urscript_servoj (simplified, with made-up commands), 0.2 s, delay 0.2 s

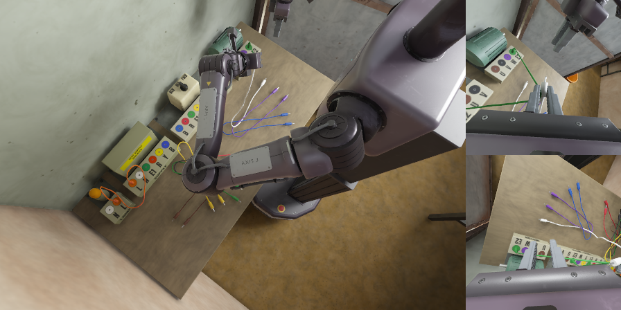R joints 95 54 -108 107 -71 12 116, 427 -206 1090, -14 21 -97, -43 87 25, 24. L joints 55 45 -69 111 -53 4 -91, 412 -34 1123, -4 -75 -66, -81 -36 46, 12. Torso joints 929. Base. Camera 172 487 1939, 11 -23 -97, -80 -59 5
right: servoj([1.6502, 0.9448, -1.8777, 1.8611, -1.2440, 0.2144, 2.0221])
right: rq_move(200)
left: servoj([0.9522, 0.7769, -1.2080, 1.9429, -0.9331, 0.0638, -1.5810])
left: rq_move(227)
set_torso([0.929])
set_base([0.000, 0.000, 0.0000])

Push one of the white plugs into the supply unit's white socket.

right: servoj([1.6497, 0.9455, -1.8771, 1.8692, -1.2429, 0.2094, 2.0292])
left: servoj([0.9569, 0.7916, -1.2000, 1.9524, -0.9478, 0.0937, -1.5800])
left: rq_move(254)
set_base([0.000, 0.000, 0.0001])
